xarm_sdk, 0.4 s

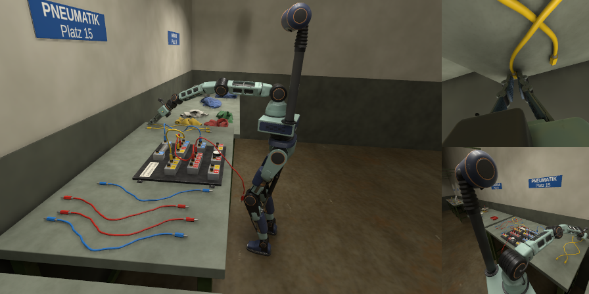R 912 168 904, 72 18 -67, -25 97 -1, 12. Base. Camera -238 1595 1445, 35 -86 -38, -92 -39 4
arm.set_servo_cartesian([912.1, 167.6, 903.6, -179.6, 47.8, -165.0])
arm.set_gripper_position(75)
base.move(0.0, 0.0, 0.0)

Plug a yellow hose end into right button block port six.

arm.set_servo_cartesian([908.6, 169.8, 924.9, -176.9, 47.2, -162.0])
arm.set_gripper_position(0)
base.move(-0.1, 0.1, 0.0)
